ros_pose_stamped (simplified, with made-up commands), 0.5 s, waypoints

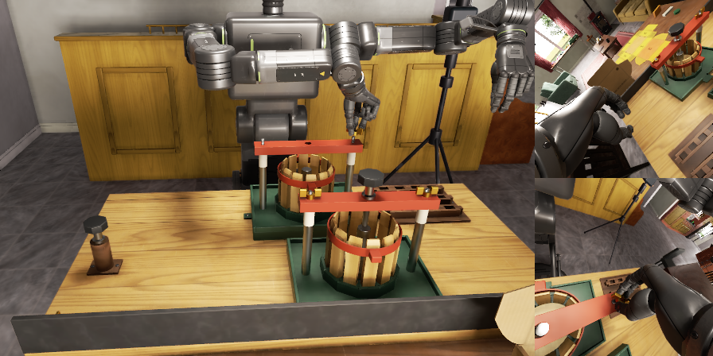R 291 205 266, 0 0 -100, -71 71 0, 10, tips 15 32 125, 23 57 126, 6 59 125, -10 43 56, -22 42 51. L 419 506 370, 0 0 -100, -96 26 0, 19, tips 15 -29 125, 24 -64 126, 7 -64 126, -10 -40 66, -21 -39 60. Base. Camera 1340 -110 674, -88 7 -46, 7 100 0
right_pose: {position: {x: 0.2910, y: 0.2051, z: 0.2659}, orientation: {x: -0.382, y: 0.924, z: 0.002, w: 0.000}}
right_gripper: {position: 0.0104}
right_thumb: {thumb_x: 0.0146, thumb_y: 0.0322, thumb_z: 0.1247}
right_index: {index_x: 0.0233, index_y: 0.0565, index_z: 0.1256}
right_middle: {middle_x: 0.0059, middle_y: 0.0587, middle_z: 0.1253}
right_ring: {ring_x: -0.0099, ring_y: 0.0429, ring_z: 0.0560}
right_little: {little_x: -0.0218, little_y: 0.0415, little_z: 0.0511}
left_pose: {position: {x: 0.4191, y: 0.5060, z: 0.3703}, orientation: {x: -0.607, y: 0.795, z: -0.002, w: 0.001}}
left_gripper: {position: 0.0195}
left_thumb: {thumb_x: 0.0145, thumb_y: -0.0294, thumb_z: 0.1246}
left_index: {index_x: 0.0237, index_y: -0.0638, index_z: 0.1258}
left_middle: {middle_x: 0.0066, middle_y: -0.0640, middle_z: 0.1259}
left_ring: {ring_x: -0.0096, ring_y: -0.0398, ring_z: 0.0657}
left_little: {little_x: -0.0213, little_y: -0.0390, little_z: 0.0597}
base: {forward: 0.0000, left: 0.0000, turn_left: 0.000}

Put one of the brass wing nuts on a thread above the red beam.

right_pose: {position: {x: 0.2903, y: 0.2046, z: 0.2542}, orientation: {x: -0.382, y: 0.924, z: 0.004, w: 0.001}}
right_gripper: {position: 0.0000}
right_thumb: {thumb_x: 0.0164, thumb_y: 0.0456, thumb_z: 0.1207}
right_index: {index_x: 0.0220, index_y: 0.0498, index_z: 0.1233}
right_middle: {middle_x: 0.0057, middle_y: 0.0517, middle_z: 0.1223}
right_ring: {ring_x: -0.0100, ring_y: 0.0432, ring_z: 0.0558}
right_little: {little_x: -0.0210, little_y: 0.0407, little_z: 0.0519}
left_pose: {position: {x: 0.4190, y: 0.5056, z: 0.3705}, orientation: {x: -0.607, y: 0.795, z: -0.001, w: 0.001}}
left_thumb: {thumb_x: 0.0146, thumb_y: -0.0293, thumb_z: 0.1247}
left_index: {index_x: 0.0237, index_y: -0.0639, index_z: 0.1258}
left_ring: {ring_x: -0.0096, ring_y: -0.0397, ring_z: 0.0657}
left_little: {little_x: -0.0211, little_y: -0.0390, little_z: 0.0598}
